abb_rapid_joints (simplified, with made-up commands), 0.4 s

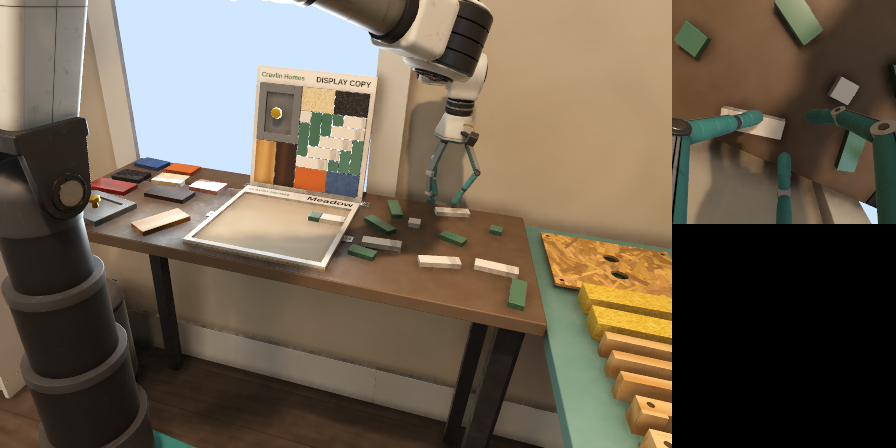R joints 66 43 -78 57 79 -77 -79, 661 -448 51, -1 2 -100, -5 100 2, 53, tips 0 -33 200, 28 16 199, -28 17 199. Torso joints 459. Base. Camera -345 -524 477, 84 28 -47, 34 -94 5
MoveAbsJ [66.4,42.7,-77.7,57.3,78.7,-77.3,-78.7], v10, fine, tool0;
g_MoveTo 52.6;
Set_thumb [0.0,-32.7,199.5];
Set_index [28.3,16.3,199.4];
Set_middle [-28.2,16.5,199.5];
Set_torso [459.2];
Set_base [0.0,0.0,0.0];

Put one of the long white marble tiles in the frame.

MoveAbsJ [67.8,34.6,-77.0,37.8,78.5,-75.6,-76.9], v200, fine, tool0;
g_MoveTo 52.3;
Set_index [28.7,16.0,199.4];
Set_middle [-28.2,16.7,199.4];
